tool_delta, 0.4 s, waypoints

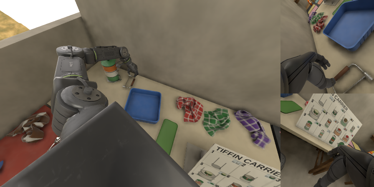R 288 555 -349, 0 100 0, 71 0 71, 81, tips 13 -10 103, 18 89 104, 3 90 105, -11 90 102, -24 88 86. L -68 541 568, -18 96 20, -94 -23 26, 34, tips 13 -16 104, 20 -62 105, 5 -63 105, -8 -34 56, -18 -33 50. Base. Head 45 55. Camera 1458, 0 82 57, 100 0 0

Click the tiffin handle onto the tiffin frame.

R500500501500500500500 L500495520500501500495t500499500i500501500m500502500r501500500l500500499 B500500500 E499500
